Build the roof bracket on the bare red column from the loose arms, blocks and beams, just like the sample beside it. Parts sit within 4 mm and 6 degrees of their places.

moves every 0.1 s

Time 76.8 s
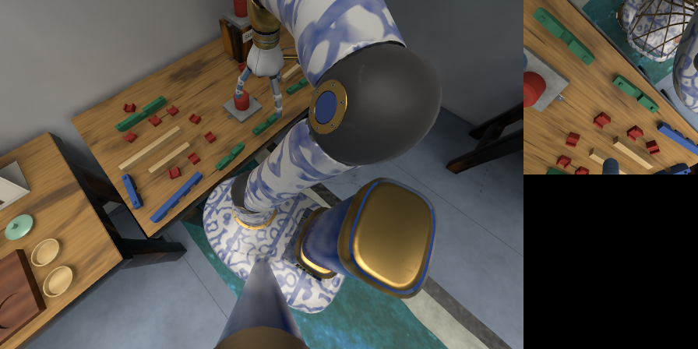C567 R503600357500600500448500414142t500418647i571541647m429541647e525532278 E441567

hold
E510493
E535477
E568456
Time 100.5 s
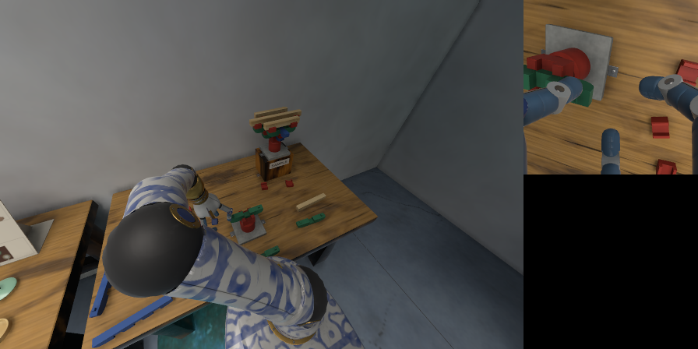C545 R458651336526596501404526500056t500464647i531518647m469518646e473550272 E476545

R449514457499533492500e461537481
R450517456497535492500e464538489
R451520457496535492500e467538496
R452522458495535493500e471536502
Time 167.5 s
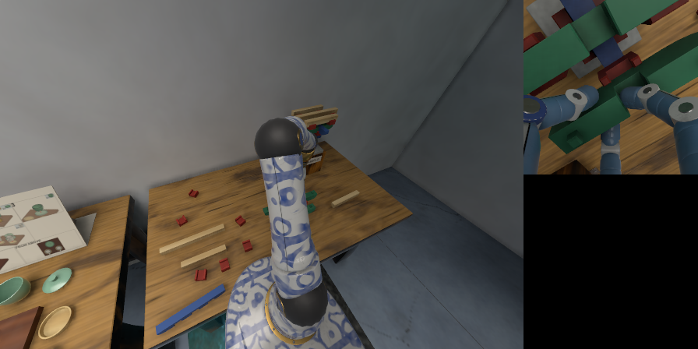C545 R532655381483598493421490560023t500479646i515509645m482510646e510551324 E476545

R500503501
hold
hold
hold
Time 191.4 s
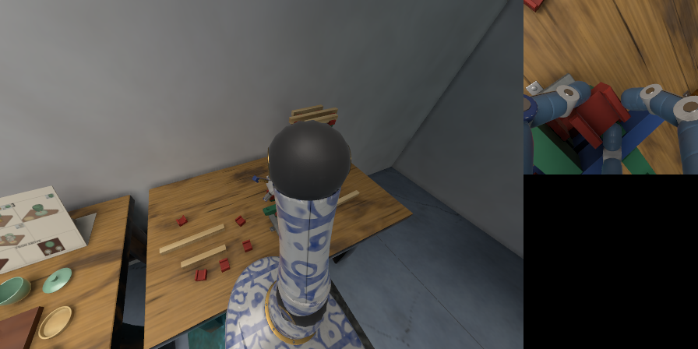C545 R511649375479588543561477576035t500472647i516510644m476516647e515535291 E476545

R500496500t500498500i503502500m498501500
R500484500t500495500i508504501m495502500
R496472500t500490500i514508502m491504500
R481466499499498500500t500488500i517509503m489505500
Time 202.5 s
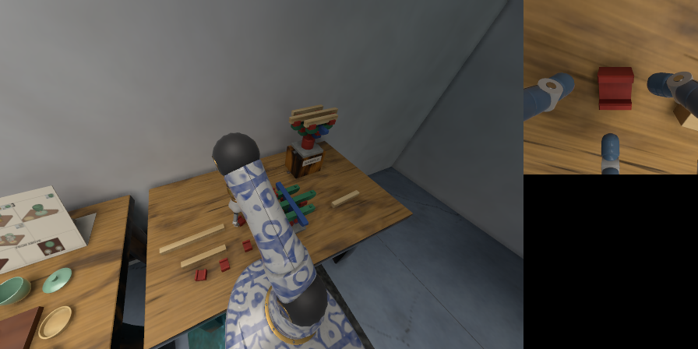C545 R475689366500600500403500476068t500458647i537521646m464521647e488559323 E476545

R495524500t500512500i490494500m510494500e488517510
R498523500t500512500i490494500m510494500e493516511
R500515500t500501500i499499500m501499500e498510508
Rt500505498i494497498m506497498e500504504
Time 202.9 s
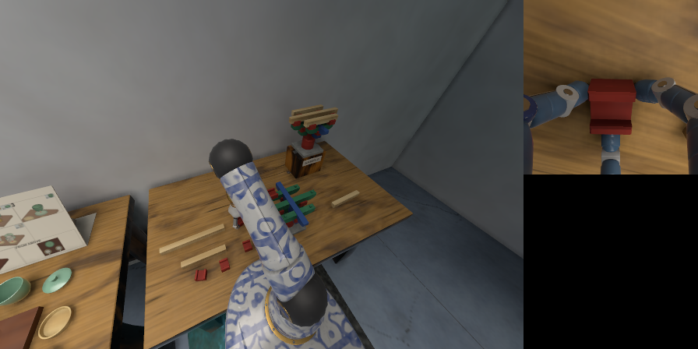C545 R473697366500600500403500476043t500471647i526515647m474515647e485565326 E476545

R500500500500500500500t500506498i492496498m508496498
Rm508496498
Rm505497499
Rt500505499i496495498m502498499
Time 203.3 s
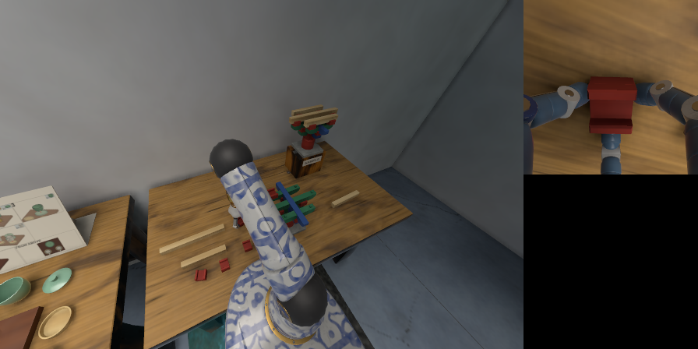C545 R474698366500600500403500476037t500473646i523515646m479512645e485565327 E476545

Ri496494498
hold
R500497500t500503499i498495499m499501500
R500486500
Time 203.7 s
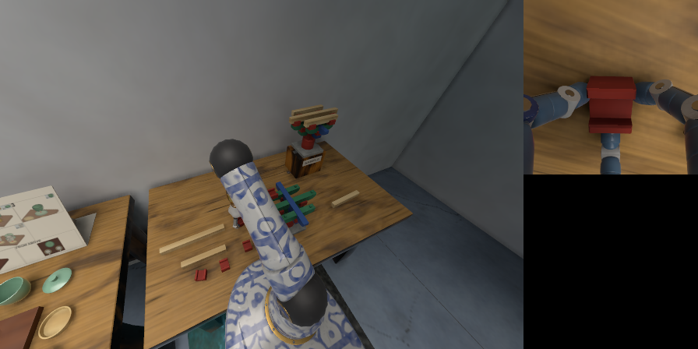C545 R474697366500600500403500476037t500473646i524514646m479512645e485565326 E476545

R500471500
R501454500500502500500m501499500
R503442500500504500500i496496498m502499499
R507437501500505500500t500505499i495495498m504498499
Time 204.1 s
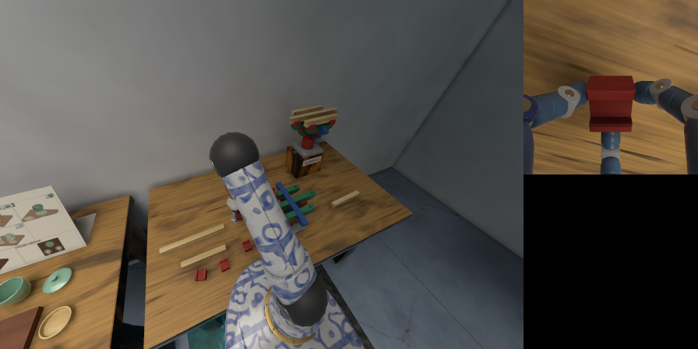C545 R474680366500600501402500478037t500473646i524514646m479512645e490554317 E476545

R511435502499506499500i494494498m504498499
R517437503499507499500t500506498
R524439504499507499500
R535445503499508500500
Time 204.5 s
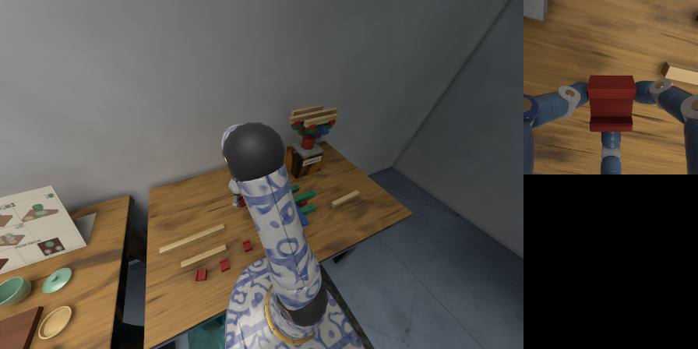C545 R481653367500600501401500488036t500473646i524514647m480512645e500542304 E476545

R544453500499508500500
R551465489499507499500
R555477478499507499500
R556490467499507499500
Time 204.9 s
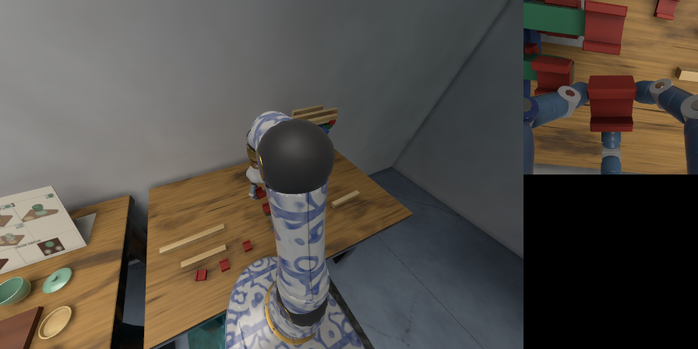C545 R501637363500600500400500498036t500473646i524514647m480512645e514536293 E476545

R553500462499507499500i494494497m501498499
R547508462499506499500
R539514467499505499500
R526519479499503499500
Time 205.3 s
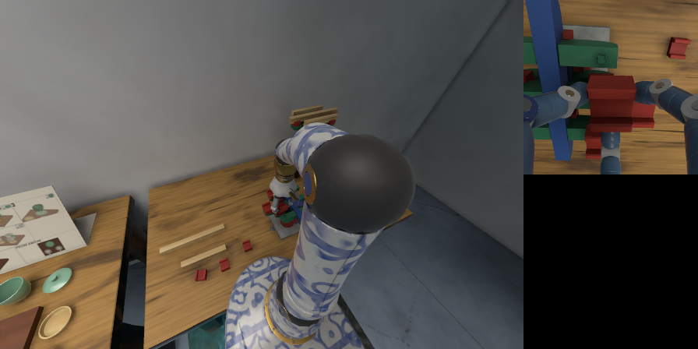C545 R521640349500600500400500507036t500473646i524514646m480511645e525533280 E476545

R512520490
R504514497
Rm502500500
Rt500505499i495494498m500500501
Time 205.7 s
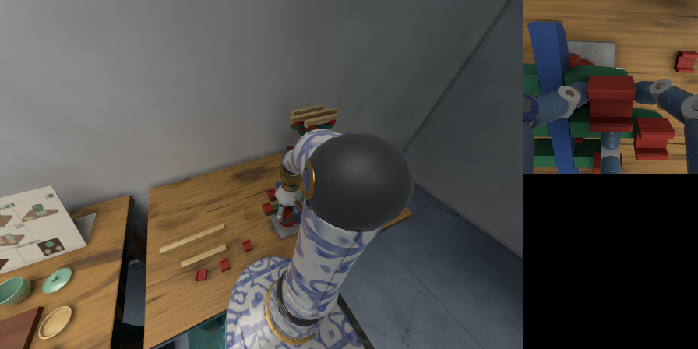C545 R524645346500600499400500508036t500473646i524514646m480512645e525533281 E476545

R500500500t500504499i496495499m499501501
R499501500500501500500i496495498
R500503501502502501500t500505498i495495498m502499499
R500505502504503501500
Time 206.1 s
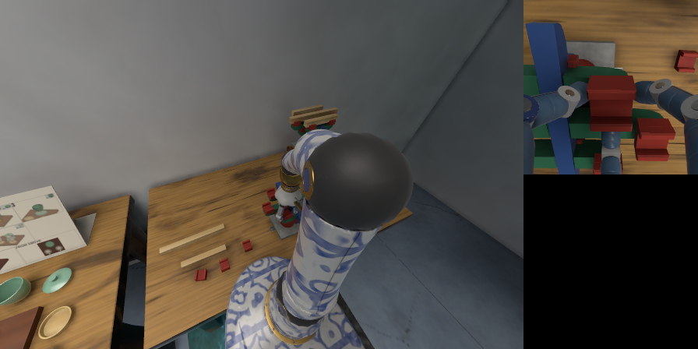C545 R524646346500600500400500509037t500473647i524514646m479512646e525533281 E476545

R500506501504503501500m501499500
R500506500i495494498
R500506500
R500506500
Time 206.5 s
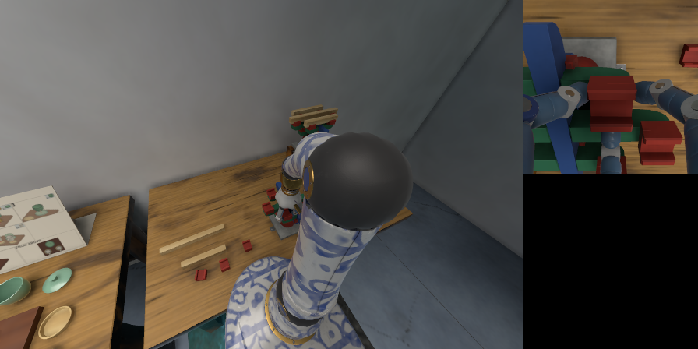C545 R524649347499600504401499512037t500473646i524514646m479512646e525533282 E476545

R500505500m501500499
R500503500
hold
Rt500505498i495494497
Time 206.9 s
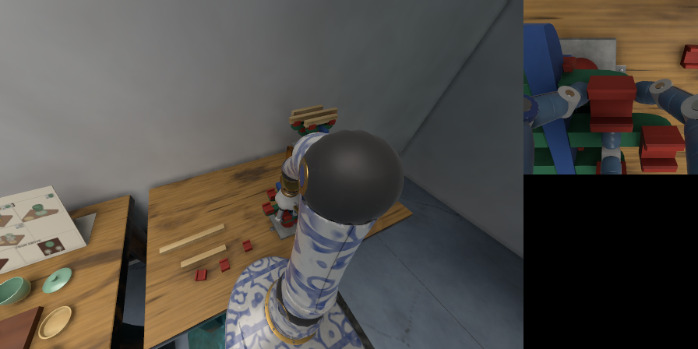C545 R524650346499600504401499512037t500473646i524514646m480512645e524534283 E476545

hold
Rm501499500
Rt500504499i496495499
R500500500500501500500t500501500i499498500m501500500
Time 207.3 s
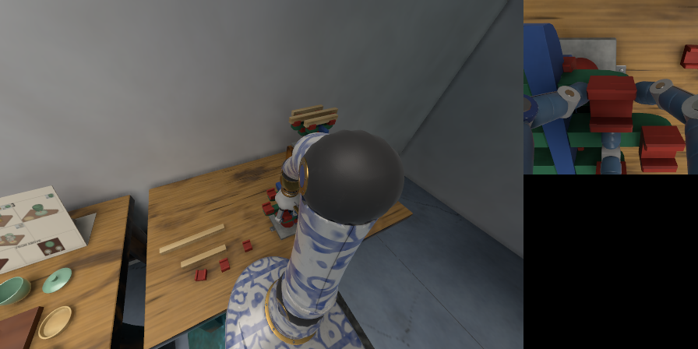C545 R524650346499600504401499512037t500473646i524514646m480512645e524534283 E476545

R499499500500502500500t500499500i501500500m499500500
Rt500499500i501501500m498501500
Rt500498500i501501500
R500499500t500498500i502501500m497502500
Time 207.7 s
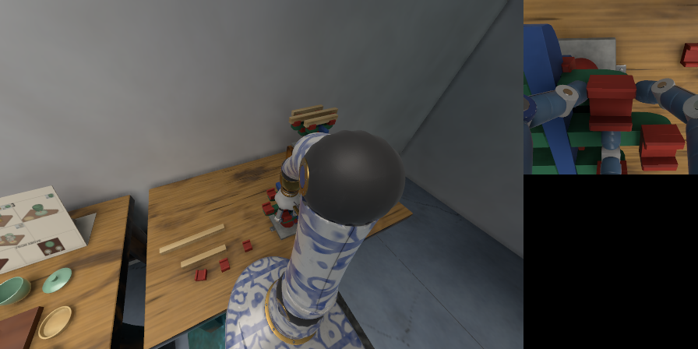C545 R524650346499600504401499514040t500471647i526515647m478513645e524534283 E476545

R500496500t500494500i505502500m494504500
R500485500t500489500i510505500m489507501
R497473500500501500500t500489500i510505500m487507501
R484466499500504500500t500492500
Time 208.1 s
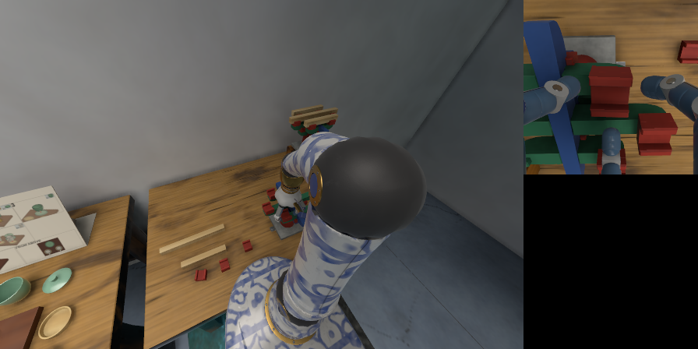C545 R524644346499600504401499514061t500461647i534520647m468519646e527533278 E476545

R467468498499508500500
R450484498499513500500
R440502496499518500500
R437517492499521500500
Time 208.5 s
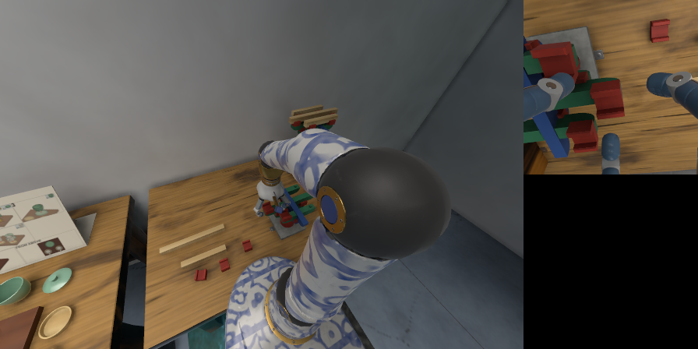C545 R508636346500600504404499528070t500457647i537521647m463521646e526533276 E476545

R440526486499523501500
R447534480499523502500
R454540475499523502500
R460545471499523502500
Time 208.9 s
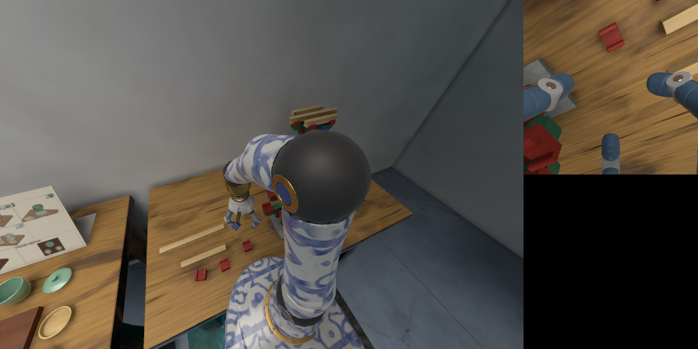C545 R482650337502600502421500561070t500457647i537521647m463521646e515534285 E476545

R465548468499523502500e462509517
R469550467499523502500
R472550467500522502500
R475548470500520502500
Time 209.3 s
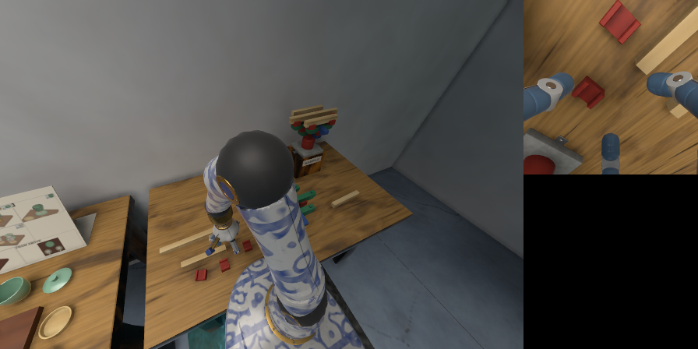C545 R469671324501600501445500584070t500457647i537521647m463521646e498539292 E476545

R479542474499516501500
R485534481499511501500
R492526488500506501500
R497515494
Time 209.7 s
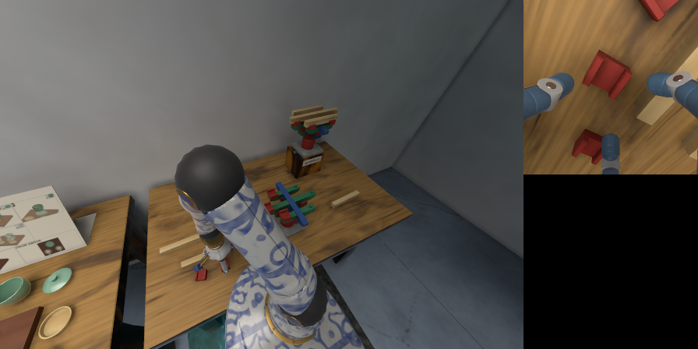C545 R462686316501600500460500592070t500457647i537521647m463521646e483547296 E476545

R499505498500501501500
hold
hold
R501509498t500503500i497499500m502499500
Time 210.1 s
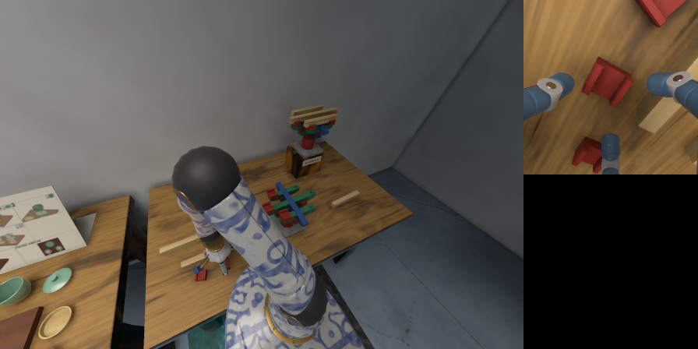C545 R462687315500600500461500592070t500457647i537521647m463521646e482548296 E476545

R502519496t500509500i493496500m507496500
R502524497t500512500i490494500m510494500
R501523498t500512500i490494500m510494500
R500515500t500508500i490494500m510494500
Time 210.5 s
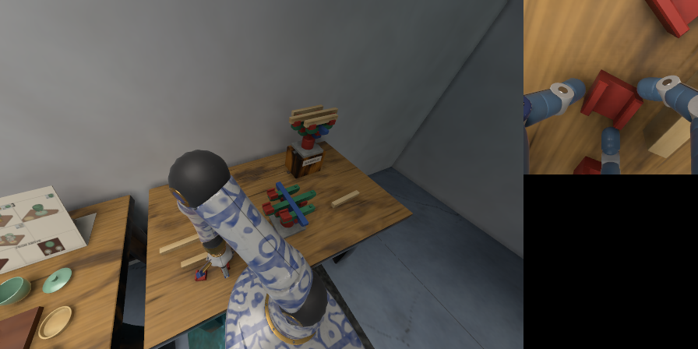C545 R462696314500600500461500592048t500469647i528516647m472516647e476554302 E476545

Rt500504499i495498499m504498499
Rt500502500i499499500m501499500
Rt500503499i496498499m504498499
Rt500506498i492496497m508496497
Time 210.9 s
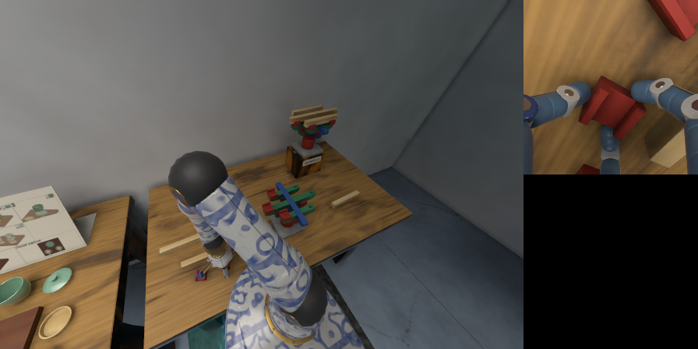C545 R462698314500600500461500592040t500473647i525514647m475514647e475555303 E476545

hold
Rm507497498
hold
R500497500i492498498m507498498
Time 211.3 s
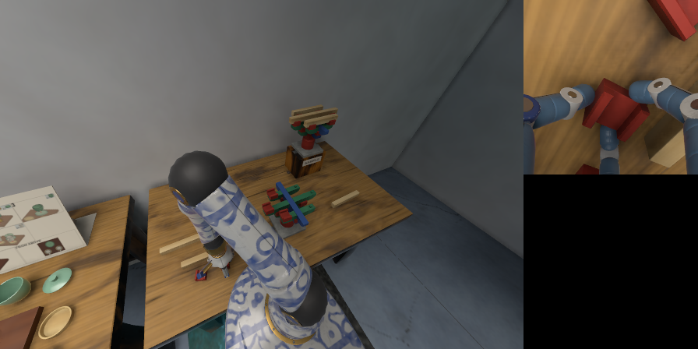C545 R462698314500600500461500592036t500476645i524512646m476512646e475555303 E476545

R500485500
R501470500t500501500m508499498
R503453500
R506441502
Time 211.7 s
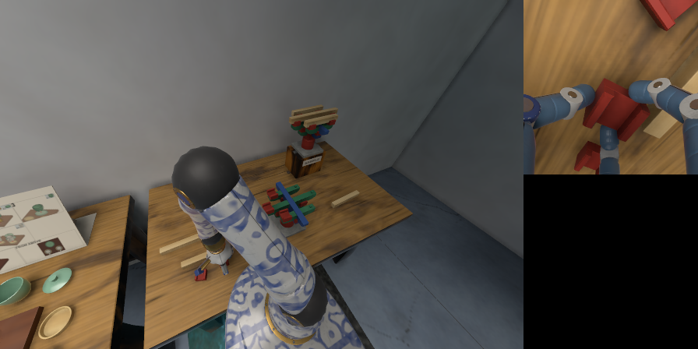C545 R463686314500600500461500592036t500476645i524512646m476512646e484547295 E476545

R513436506500500500500i492499498
R521437509
R532444514m509499497
R541451520500500499500i491499497
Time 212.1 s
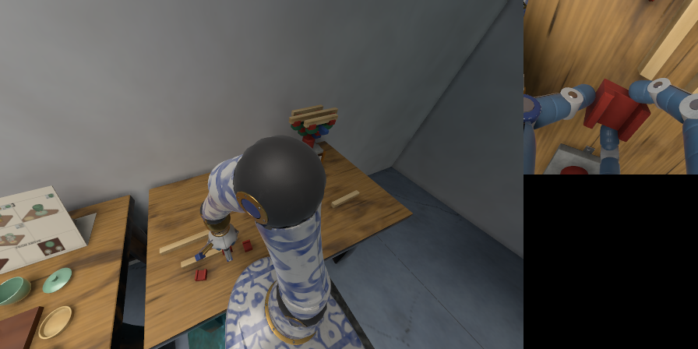C545 R471660318498600500461499592036t500477645i524512646m476512646e510535282 E476545

R550461524501500499500t500502500i493498498m507497498
R555470525
R558474526500500499500t500501499
R559476527500500499500m507499498
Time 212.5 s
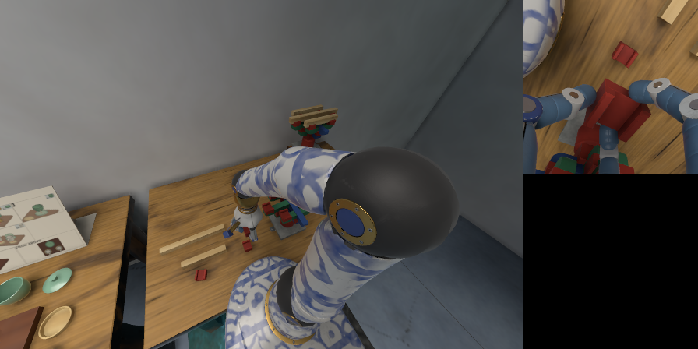C545 R493646328497600501461498592035t500477646i524512646m476512646e531533274 E476545

R561479528e523503488
R561482528501500498500
R562486529t500501500
R562490529501500499500
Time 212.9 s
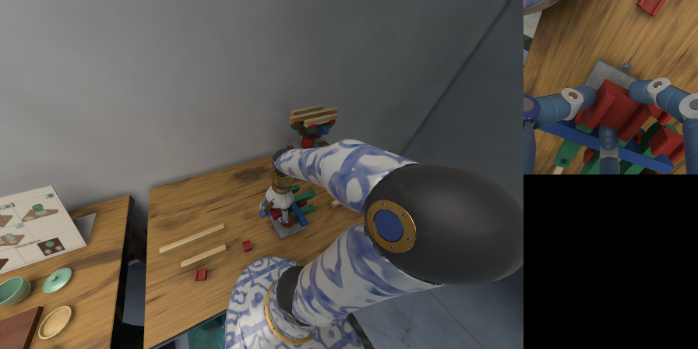C545 R518637340497600502461497592035t500477645i524512646m476512646e537534271 E476545

R563496529
R563502528
R558508526m508499498
R550513523i493498498m507498498
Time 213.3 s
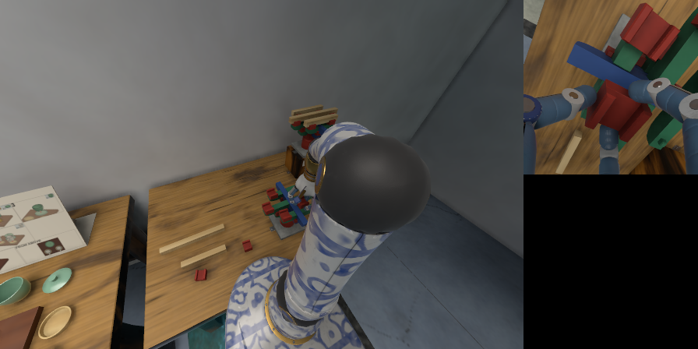C545 R543638352496600502460497592035t500478645i524512646m476512646e525534284 E476545

R534519516
R518521508
R507514502
R502505501
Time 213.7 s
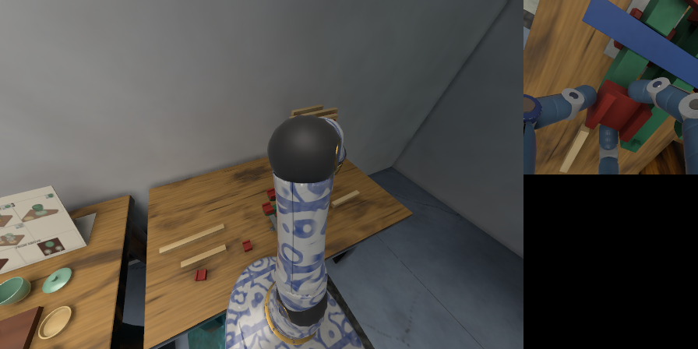C545 R552645356497600502460497592034t500478645i524512646m476511646e516537299 E476545

hold
hold
R500504499502500500500
R501507498503499500500
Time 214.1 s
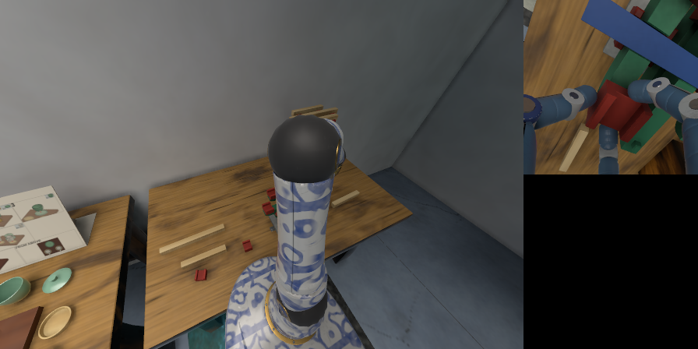C545 R552647356497600504460495592034t500478645i524511646m476511646e516537299 E476545

R501508499
R501507500
R500507500501500500500
R500505500
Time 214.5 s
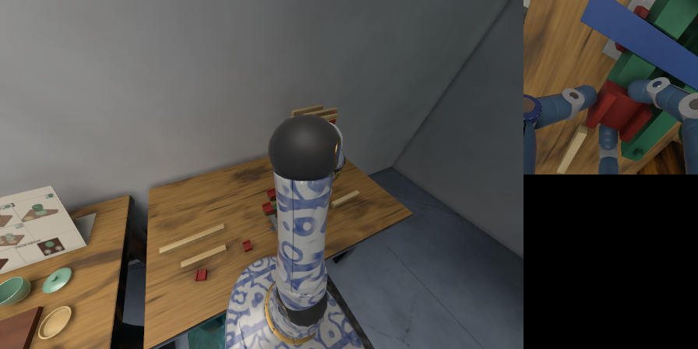C545 R553649356497600505460494591034t500478645i524511646m476511646e516538300 E476545

R500504500
R500503500
hold
hold
R500500499500501500500
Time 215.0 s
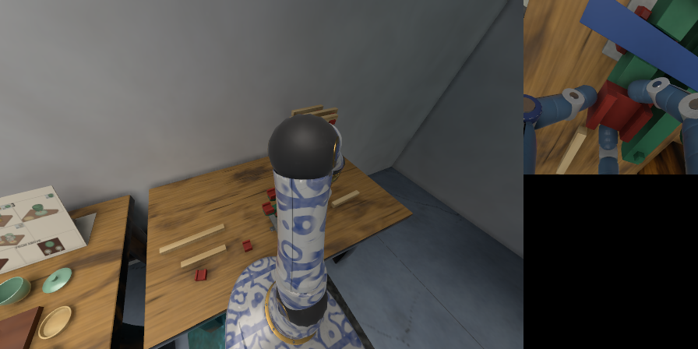C545 R553651356497600506460493591034t500478645i524511646m476511646e516538301 E476545

R499500499500502500500t500495501i498501499m502502499
Rt500486502i507506500m493507500
R500499499t500481501i513510500m488510500
Rt500485501i513509501m487509501
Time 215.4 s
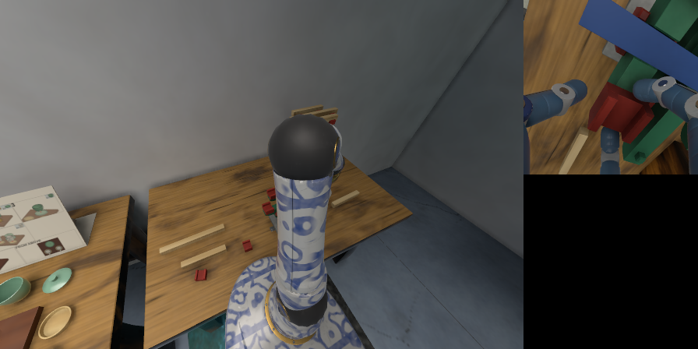C545 R553650356497600506461493592053t500465647i530516646m470517646e516538300 E476545

R500497500t500492500i508505500m492505500
R500486500i503502500
R498473499e505493478
R490463492e521488455
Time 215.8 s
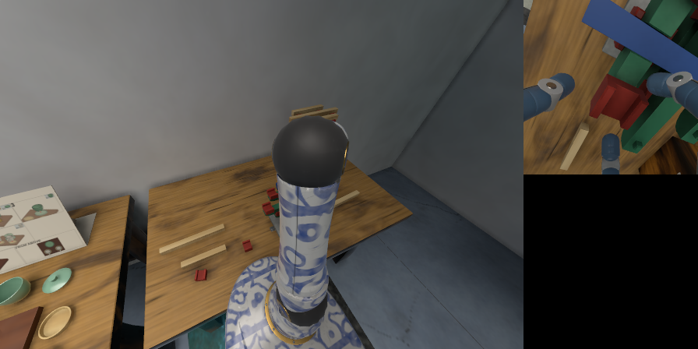C545 R552645355497600506461493592070t500457647i537521646m463522646e518536295 E476545

R479462483499500500500e553489434
R467474471498500500500
R459487464
R451495462
